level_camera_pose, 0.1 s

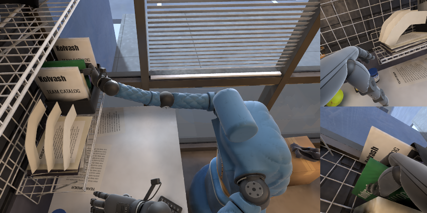R -418 585 783, -98 -21 -4, -7 13 99, 16, tips 17 29 123, 25 61 125, 6 61 124, -14 61 121. L -170 742 239, -36 84 40, 93 36 7, 96, tips 17 13 122, 29 -106 123, 6 -107 125, -18 -107 121. Camera 1758, 0 74 67, 100 0 0
R395646446402479496493513599016t500500500i500500500m500500500r500500500 L457686310464584540593536507096t500500500i500500500m500500500r500500500

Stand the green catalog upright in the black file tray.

R396646446402479496493513599002t501510497i500493498m500497499r500498499 L458686310
